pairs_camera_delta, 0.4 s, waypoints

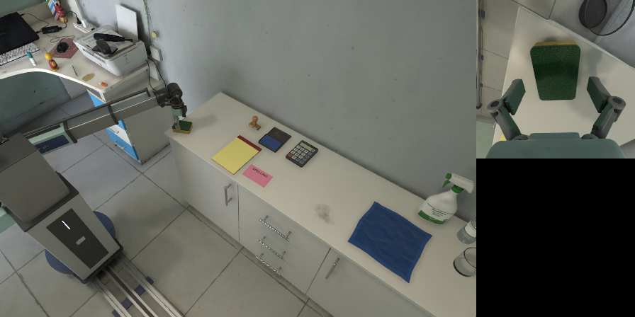R -331 -207 1768, 1 64 77, 21 -75 63, 95. Base. Camera 1648, -1 -64 -77

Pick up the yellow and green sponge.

position x=+0 y=+20 z=+24 | base forward=+0 left=+0 turn_left=+0.0
